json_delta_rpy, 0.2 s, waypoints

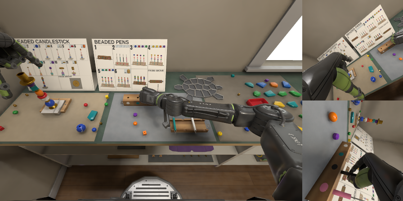R 547 23 82, 87 4 -50, 0 100 8, 0, tips 16 35 124, 16 54 125, 7 45 62, -10 43 56, -22 42 51. L 340 320 367, 0 0 -100, -100 0 0, 72, tips 15 12 123, 16 -105 124, 6 -44 75, -10 -40 67, -21 -39 60. Base. Head 0 50. Camera 99 2 563, 64 0 -77, 0 -100 0

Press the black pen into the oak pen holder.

{"right": {"position": {"x": -0.2, "y": 0.3, "z": 0.3}, "rotation": {"roll": 0.1, "pitch": 0.0, "yaw": 0.0}, "thumb": {"thumb_x": 3.0, "thumb_y": 14.1, "thumb_z": -5.0}, "index": {"index_x": 2.1, "index_y": -11.8, "index_z": -4.7}, "middle": {"middle_x": 0.0, "middle_y": 0.1, "middle_z": 0.0}, "ring": {"ring_x": -0.2, "ring_y": -0.2, "ring_z": -0.3}, "little": {"little_x": 0.4, "little_y": 0.0, "little_z": 0.0}}, "left": {"position": {"x": -0.1, "y": 0.0, "z": 0.0}, "rotation": {"roll": 0.1, "pitch": -0.1, "yaw": 0.0}, "thumb": {"thumb_x": -0.1, "thumb_y": -0.3, "thumb_z": 0.1}, "index": {"index_x": 0.8, "index_y": -0.2, "index_z": 0.4}, "middle": {"middle_x": -0.2, "middle_y": -0.1, "middle_z": 0.3}, "ring": {"ring_x": -0.1, "ring_y": -0.1, "ring_z": -0.3}, "little": {"little_x": -0.2, "little_y": 0.1, "little_z": 1.4}}, "base": {"forward": 0.2, "left": 0.3, "turn_left": 0.0}}
